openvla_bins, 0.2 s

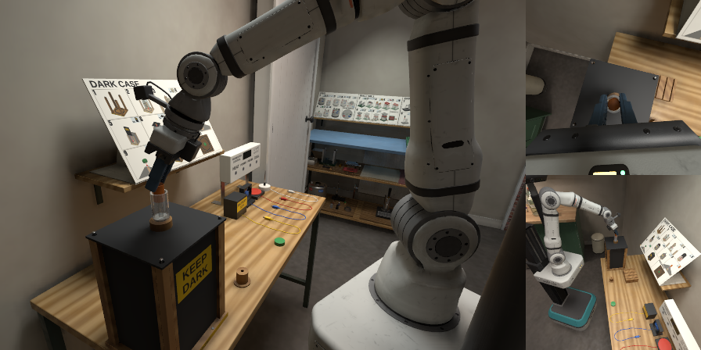R -209 13 532, -49 80 34, 10 -33 94, 20. Base. Camera 586, 4 -94 -34

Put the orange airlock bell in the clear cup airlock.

128 131 129 128 128 128 21 128 128 128
